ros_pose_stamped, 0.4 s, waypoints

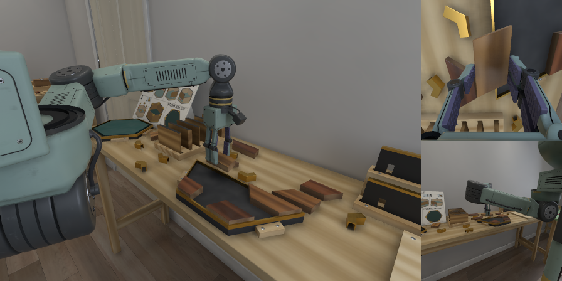R 675 58 83, 1 0 -100, -99 16 -1, 49. Camera 176 -309 377, 72 58 -38, 63 -78 2
pose: {position: {x: 0.6746, y: 0.0580, z: 0.0829}, orientation: {x: -0.648, y: 0.761, z: -0.004, w: 0.005}}
gripper: {position: 0.0486}

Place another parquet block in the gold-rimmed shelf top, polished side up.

pose: {position: {x: 0.6445, y: 0.0977, z: 0.0759}, orientation: {x: -0.670, y: 0.743, z: 0.000, w: -0.001}}
gripper: {position: 0.0430}
